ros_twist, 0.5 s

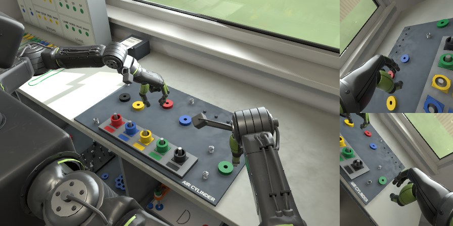R 410 -321 158, -2 -1 -100, 94 34 -2, 27, tips 15 26 124, 24 68 125, 6 68 125, -10 41 66, -21 39 60. L 510 39 99, 0 -2 -100, -80 59 -1, 31, tips 15 -24 124, 24 -69 125, 6 -70 125, -10 -40 66, -22 -39 59. Base. Camera -62 -485 709, 59 48 -65, 61 -79 -2

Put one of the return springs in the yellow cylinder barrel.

right_twist: {linear: {x: -0.001, y: 0.000, z: 0.000}, angular: {x: 0.00, y: 0.00, z: 0.00}}
right_gripper: {position: 0.027}
right_thumb: {thumb_x: 0.000, thumb_y: 0.000, thumb_z: 0.000}
right_index: {index_x: 0.000, index_y: 0.000, index_z: 0.000}
right_middle: {middle_x: 0.000, middle_y: 0.000, middle_z: 0.000}
right_ring: {ring_x: 0.000, ring_y: 0.000, ring_z: 0.000}
right_little: {little_x: 0.000, little_y: 0.000, little_z: 0.000}
left_twist: {linear: {x: 0.229, y: -0.063, z: -0.019}, angular: {x: 0.04, y: 0.02, z: 0.15}}
left_gripper: {position: 0.031}
left_thumb: {thumb_x: 0.000, thumb_y: 0.000, thumb_z: 0.000}
left_index: {index_x: 0.000, index_y: 0.000, index_z: 0.000}
left_middle: {middle_x: 0.000, middle_y: 0.000, middle_z: 0.000}
left_ring: {ring_x: 0.000, ring_y: 0.000, ring_z: 0.000}
left_little: {little_x: 0.000, little_y: 0.000, little_z: 0.000}
cmd_vel: {linear: {x: 0.000, y: 0.000}, angular: {z: 0.000}}
